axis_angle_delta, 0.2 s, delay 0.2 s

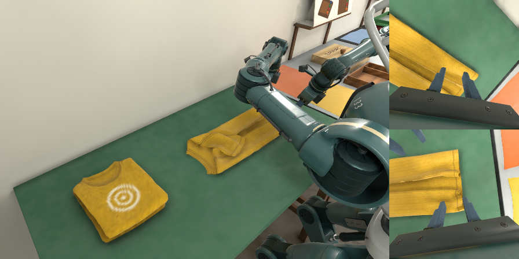R 377 -174 61, 41 2 -91, 11 -99 3, 40. L 508 -101 92, 17 0 -98, 38 -92 6, 40. Base. Camera -35 699 638, 61 -50 -62, -65 -76 -1

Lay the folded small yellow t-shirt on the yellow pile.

right position: -0.4 0.0 -0.2; rotation: 0.25 -0.08 -0.97 5.7
left position: 0.4 -3.6 -1.3; rotation: 0.13 0.00 -0.99 10.7
base: 0.0 0.0 0.0
